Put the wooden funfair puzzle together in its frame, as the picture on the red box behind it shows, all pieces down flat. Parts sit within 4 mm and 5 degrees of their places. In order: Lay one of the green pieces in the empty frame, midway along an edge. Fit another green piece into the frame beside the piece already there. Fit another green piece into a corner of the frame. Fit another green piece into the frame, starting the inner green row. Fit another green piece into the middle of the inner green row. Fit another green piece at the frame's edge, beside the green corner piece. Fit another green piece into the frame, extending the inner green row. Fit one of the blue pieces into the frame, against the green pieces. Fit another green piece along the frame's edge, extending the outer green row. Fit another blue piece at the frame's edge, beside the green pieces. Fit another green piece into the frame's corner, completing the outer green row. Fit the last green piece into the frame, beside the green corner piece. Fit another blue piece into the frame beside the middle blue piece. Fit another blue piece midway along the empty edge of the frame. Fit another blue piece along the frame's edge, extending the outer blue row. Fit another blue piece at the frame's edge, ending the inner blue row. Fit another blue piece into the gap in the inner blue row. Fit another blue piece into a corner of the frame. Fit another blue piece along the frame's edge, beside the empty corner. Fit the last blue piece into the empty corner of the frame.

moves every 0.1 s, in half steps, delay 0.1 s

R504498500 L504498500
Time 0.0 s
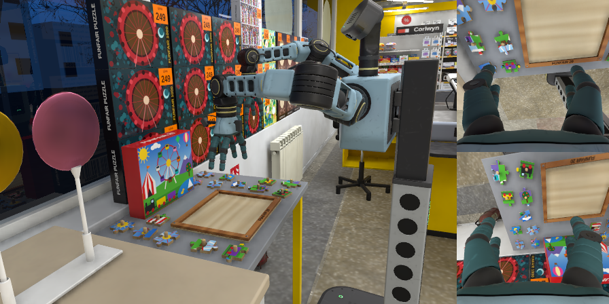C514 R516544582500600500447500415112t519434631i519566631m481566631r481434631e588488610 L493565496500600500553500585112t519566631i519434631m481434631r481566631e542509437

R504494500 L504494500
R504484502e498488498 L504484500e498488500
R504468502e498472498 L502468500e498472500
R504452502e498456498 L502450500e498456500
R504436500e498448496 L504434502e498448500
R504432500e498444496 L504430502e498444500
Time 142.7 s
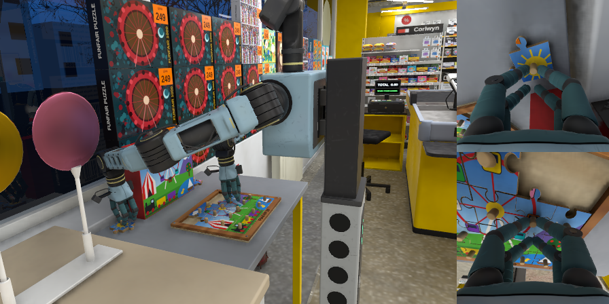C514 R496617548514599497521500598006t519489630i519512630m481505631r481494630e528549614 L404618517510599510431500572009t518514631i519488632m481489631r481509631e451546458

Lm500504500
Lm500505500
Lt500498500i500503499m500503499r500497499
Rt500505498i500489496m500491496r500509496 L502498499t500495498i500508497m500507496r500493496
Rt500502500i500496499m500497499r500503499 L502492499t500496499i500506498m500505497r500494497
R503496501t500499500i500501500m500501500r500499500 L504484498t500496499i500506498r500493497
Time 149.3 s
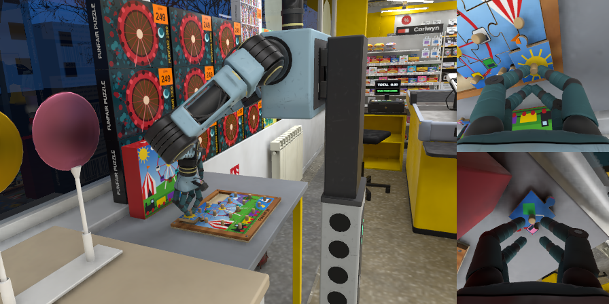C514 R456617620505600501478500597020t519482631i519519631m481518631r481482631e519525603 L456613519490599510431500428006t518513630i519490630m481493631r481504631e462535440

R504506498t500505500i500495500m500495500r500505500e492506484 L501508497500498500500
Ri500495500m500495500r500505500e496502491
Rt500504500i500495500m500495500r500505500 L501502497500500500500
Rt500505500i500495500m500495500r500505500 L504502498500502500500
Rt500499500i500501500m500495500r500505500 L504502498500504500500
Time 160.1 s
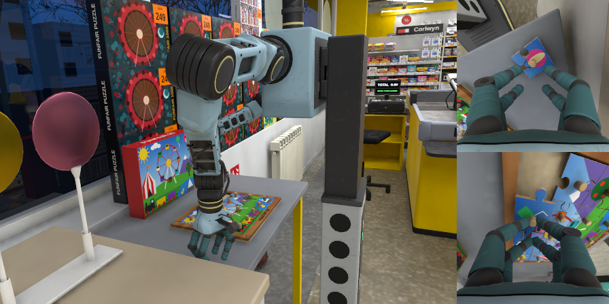C514 R477609552502597477597492478007t519488631i519511631m481505630r481493630e536536609 L480612442497600504426500433032t518524631i519476631m481476631r481524631e485496395

R503498492
hold
R502504499
hold
hold
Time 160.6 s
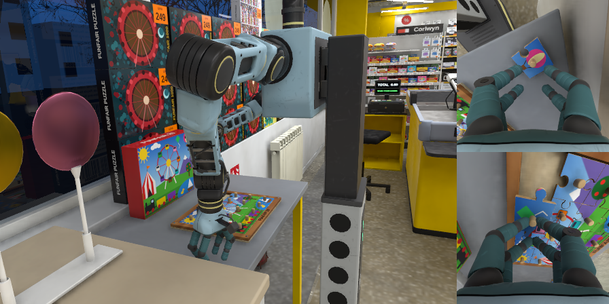C514 R477608551497599486597500476007t519488631i519511631m481505630r481493630e535536608 L480612442497600504426500433032t518524631i519476631m481476631r481524631e485496395

hold
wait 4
R503512501
R503524501500502500500
R503530501500504500500
R503528501
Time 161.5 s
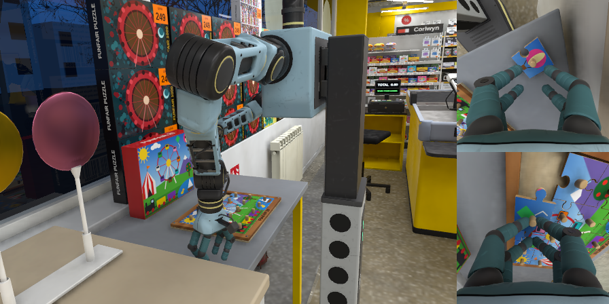C514 R477610551497599486597500476007t519488631i519511631m481505630r481493630e535536608 L480612442497600504426500433032t518524631i519476631m481476631r481524631e485496395

R503524501
R503522501
R503518501
R503516501
R503510501
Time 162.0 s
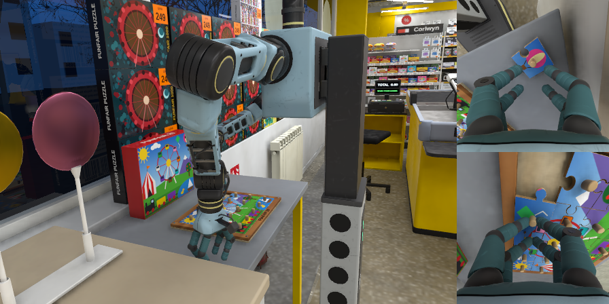C514 R477615551497599487597499475007t519488631i519511631m481505630r481493630e535538606 L480612442497600504426500433032t518524631i519476631m481476631r481524631e485496395

R503506501
hold
hold
hold
Rt500504498i500493497m500495497r500505497 L503488501
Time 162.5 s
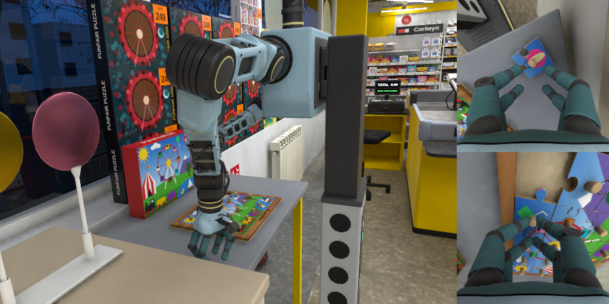C514 R477617551497599487597499475007t519488631i519511631m481505630r481493630e535538605 L480612442497600504426500433032t518524631i519476631m481476631r481524631e485496395

R503496501t499500500i500501500m500501500r500501500 L503478501
R503488501t500498500i500502500m500502500r500498500 L503478501504506505500
R503476501t500496500i500504500m500504500r500496500 L504488503508514507500
R503464507t500489499i500510499m500513500r500488500 L504500505511518510500
R507458514t500488500i500512500m500515501r500485501 L506508504511518510500
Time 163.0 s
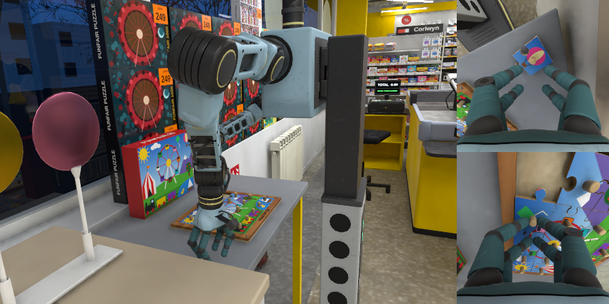C514 R477615551497599487597500475011t518486631i519514631m481508630r481492630e535538606 L480610442496600506424500435032t518524631i519476631m481476631r481524631e486493394

R516460539504500500500t500492500i500509500m500514501 L505512502508512507500
R528468564506500499500i500504500 L505510502
R542478597508500498500r500496500
R553486621510500498500
R559488638510500498500 L503500501
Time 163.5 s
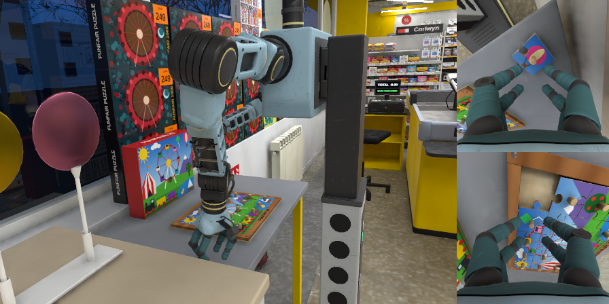C514 R481608559497599489597500475032t518476631i519524631m481523631r481477631e539534613 L481612443492599511419500441032t518524631i519476631m481476631r481524631e486493394

R561490644512500497500
R561490642512500497500
R559490634512500497500e572446544
R551492617510500498500
R543492595507500497500
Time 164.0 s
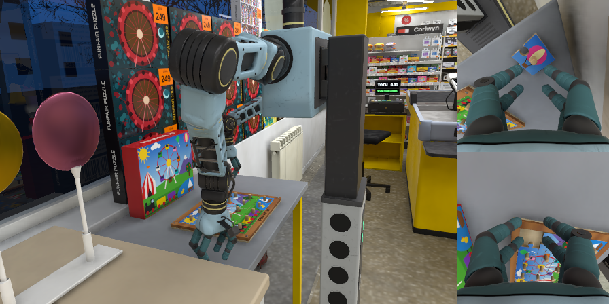C514 R492607586498600496597501475032t518476631i519524631m481524631r481476631e555525624 L481612443492599511419500441032t518524631i519476631m481476631r481524631e486494394

R529496566505500497500
R519498540
hold
hold
hold
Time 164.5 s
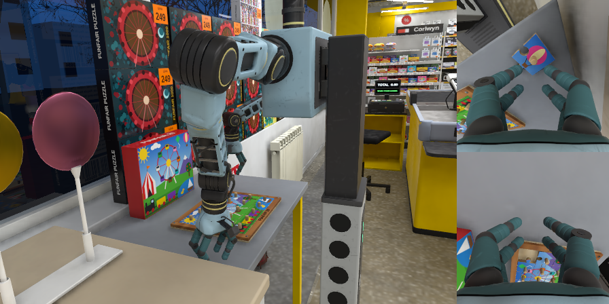C514 R497606600500600499597500475032t518476631i519524631m481524631r481476631e562519627 L481612443492599511419500441032t518524631i519476631m481476631r481524631e486494394

hold
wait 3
Re500500500 Le509504496
Lt500497500i500502500m500502500r500497500
L500508500t500494500i500505500m500505500r500494500
L502522499
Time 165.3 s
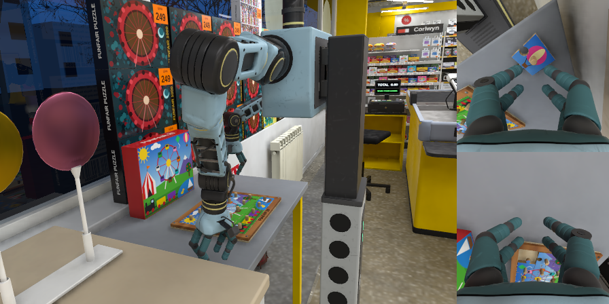C514 R497606600500600500597500475032t518476631i519524631m481524631r481476631e562519627 L481612443492599511419500441031t518524631i519477631m481476631r481524631e487494394

L502532499t500494500i500505500m500505500r500494500e492526506
L500534500502500499500t500494500i500505500m500505500r500494500e490528507
R500498500 L499528498t500494500i500505500m500505500r500494500e490524507
L499520498t500494500i500505500m500505500r500494500e490516507
L499512498t500494500i500505500m500505500r500494500e491508504
